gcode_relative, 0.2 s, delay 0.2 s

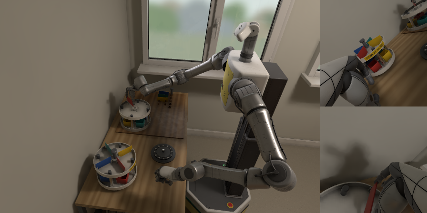R 771 -175 188, 10 7 -99, 64 -77 1, 60, tips 10 -1 134, 16 102 136, 7 48 68, -11 47 60. L 440 476 148, 20 -5 -98, -94 27 -21, 12, tips 16 -31 122, 18 -72 124, 7 -47 80, -11 -43 71. Base. Camera 394 1145 1129, 9 -80 -59, -99 -12 2

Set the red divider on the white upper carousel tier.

T1 G91 G1 X2.0 Y-1.4 Z-0.7 A0.0 B0.0 C0.0 S44.8
T2 G91 G1 X0.0 Y0.0 Z0.0 A0.0 B0.0 C0.0 S11.8
